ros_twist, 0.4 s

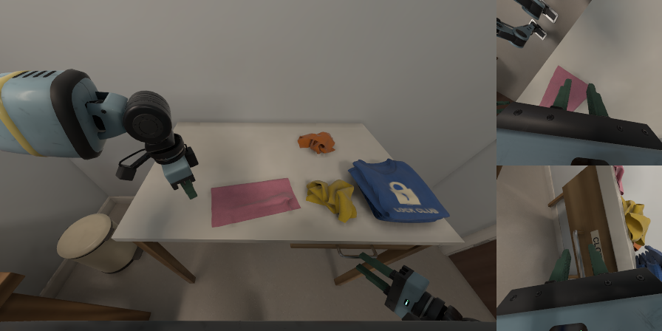R 333 -336 747, 77 49 -40, 46 1 89, 34. L 460 153 938, -1 -9 -100, 86 50 -5, 30. Base. Head 0 46. Camera 202 0 1293, 70 0 -72, 0 -100 0

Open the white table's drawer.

right_twist: {linear: {x: 0.024, y: -0.001, z: -0.013}, angular: {x: 0.00, y: 0.02, z: 0.00}}
right_gripper: {position: 0.034}
left_twist: {linear: {x: 0.000, y: 0.000, z: 0.000}, angular: {x: 0.00, y: 0.00, z: 0.00}}
left_gripper: {position: 0.030}
cmd_vel: {linear: {x: 0.000, y: 0.000}, angular: {z: 0.000}}
head: {pan: 0.00, tilt: 0.00}
